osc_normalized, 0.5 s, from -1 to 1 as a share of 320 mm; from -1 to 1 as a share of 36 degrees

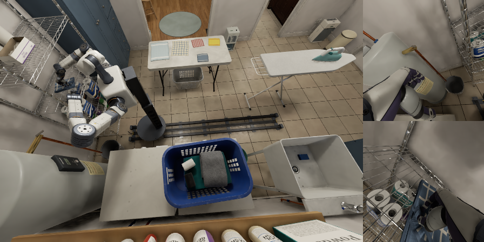R 601 -515 995, 0 0 -100, 98 -20 0, 2, tips 15 34 124, 16 58 125, 6 43 70, -10 41 62, -22 40 56. L 362 134 1187, 1 0 -100, -100 0 -1, 80, tips 15 1 124, 21 -94 126, 4 -95 126, -12 -95 121, -27 -94 108. Base. Camera -202 845 2010, -14 -38 -92, -90 42 -4

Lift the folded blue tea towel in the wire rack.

[0.000, 0.000, 0.000, 0.000, 0.000, 0.000, 0.68, 0.001, 0.012, -0.001, 0.001, 0.007, -0.003, 0.000, 0.001, 0.004, 0.000, -0.001, 0.006, -0.002, 0.000, 0.003, 0.000, 0.000, 0.000, 0.000, 0.000, 0.000, -0.68, 0.000, 0.000, 0.000, 0.000, 0.000, 0.000, 0.000, 0.000, 0.000, 0.000, 0.000, 0.000, 0.000, 0.000, 0.000, 0.000, 0.000, 0.000]
